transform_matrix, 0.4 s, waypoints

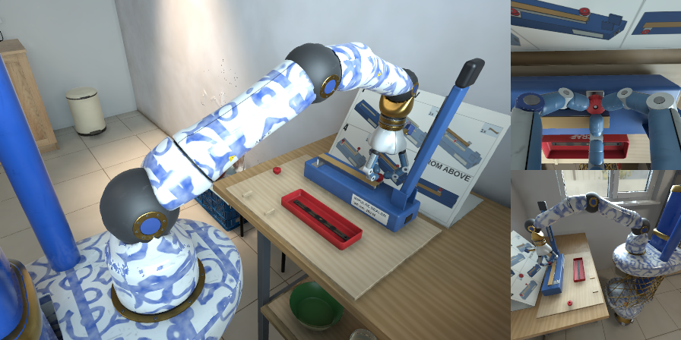R 674 -11 845, -1 1 -100, -52 -86 0, 19, tips 0 -18 131, 15 8 131, -15 9 132. Base. Camera -44 -425 1355, 50 68 -54, 80 -60 -1
matrix: 0.857 -0.516 -0.007 0.674 -0.516 -0.857 0.005 -0.011 -0.009 -0.001 -1.000 0.845; gripper: 0.019; thumb: 0.000 -0.018 0.131; index: 0.015 0.008 0.131; middle: -0.015 0.009 0.132
base: 0.000 0.000 0.000

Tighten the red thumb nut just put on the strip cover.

matrix: 0.518 -0.856 -0.001 0.674 -0.856 -0.518 0.000 -0.011 -0.001 0.000 -1.000 0.844; gripper: 0.015; thumb: 0.000 -0.017 0.131; index: 0.013 0.007 0.130; middle: -0.013 0.005 0.130
